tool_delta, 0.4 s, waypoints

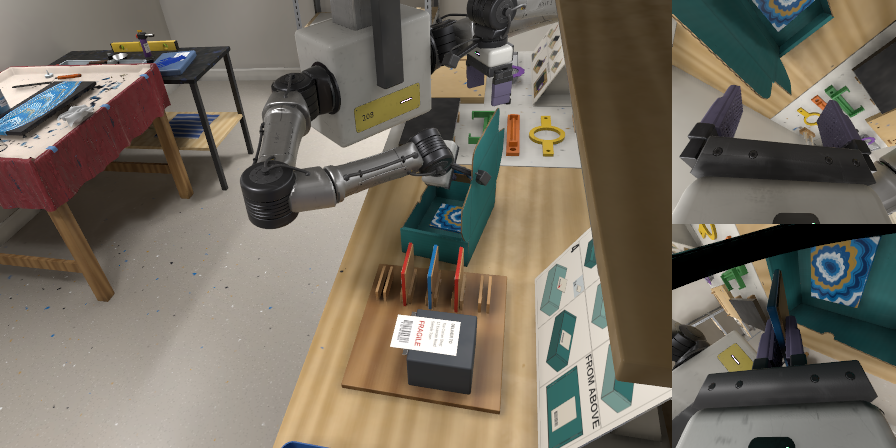R 173 681 1036, 32 71 63, -33 71 -63, 9. L 267 518 1095, 0 100 0, -29 0 96, 94. Base. Camera 1688, -8 61 79, 99 12 0

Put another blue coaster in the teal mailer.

R503511513500500500491 L500500500
